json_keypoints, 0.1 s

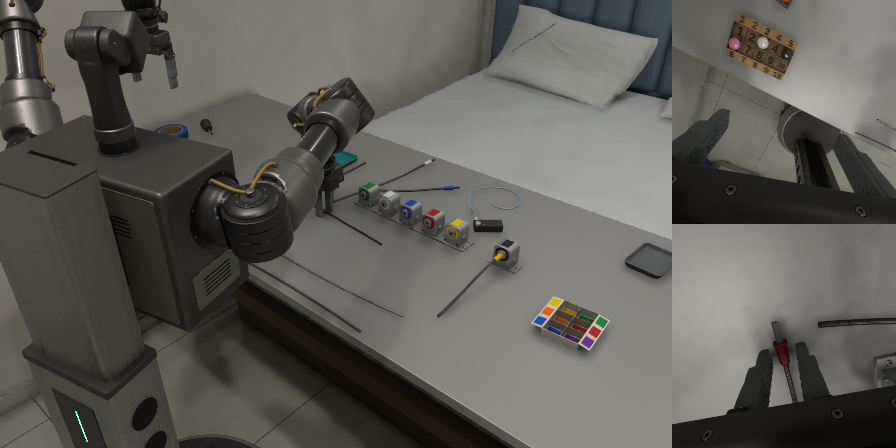R 607 -51 12, 0 0 -100, 96 -26 0, 26. L 475 338 355, 0 0 -100, 0 -100 0, 110. Base. Camera -586 -794 861, 73 43 -54, 49 -87 -3
{"right": {"points": [606.7, -51.2, 132.0, 584.6, -45.3, 12.0, 628.5, -57.4, 12.0]}, "left": {"points": [474.6, 337.8, 474.5, 474.6, 272.8, 354.5, 474.6, 402.8, 354.5]}, "base": [0.0, 0.0, 0.000]}

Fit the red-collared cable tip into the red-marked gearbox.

{"right": {"points": [606.8, -51.0, 131.8, 597.1, -48.5, 11.8, 616.4, -53.8, 11.8]}, "left": {"points": [474.8, 337.9, 474.5, 474.8, 272.9, 354.5, 474.8, 402.9, 354.5]}, "base": [-0.1, 0.0, 0.000]}
